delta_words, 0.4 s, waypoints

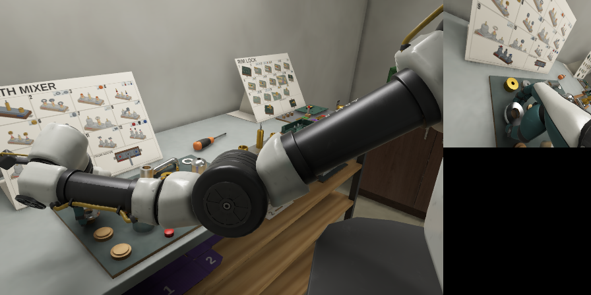R -290 403 565, 0 100 -1, -10 1 99, 46, tips 15 15 124, 24 76 125, 6 75 125, -10 40 63, -21 39 57. Base. Camera 434, 1 39 92, 100 -2 0

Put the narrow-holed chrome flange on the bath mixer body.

R right 45 up 45 away 39 cw 3 close 15t501514498i499492499m500491498r500500495l500500497 B500500500
